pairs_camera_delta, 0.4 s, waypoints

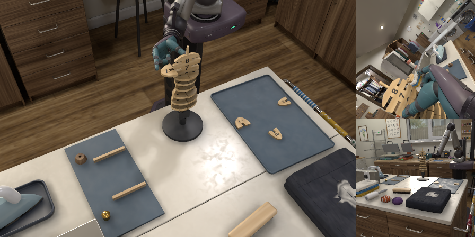R -15 -177 1210, 44 68 -59, -89 30 -33, 72, tips 15 -12 123, 15 106 124, 7 44 74, -10 40 66, -22 39 59. Base. Camera 1950, 1 -66 -75

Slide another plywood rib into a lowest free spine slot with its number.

position x=+1 y=+3 z=-3 rotation rx=+0.3 ry=+0.1 rz=+0.2 grip=-1 thumb thumb_x=+0 thumb_y=+0 thumb_z=+0 index index_x=+0 index_y=-1 index_z=+0 middle middle_x=+0 middle_y=+0 middle_z=+0 ring ring_x=+0 ring_y=+0 ring_z=+0 little little_x=+0 little_y=+0 little_z=+0 | base forward=+0 left=+0 turn_left=+0.0
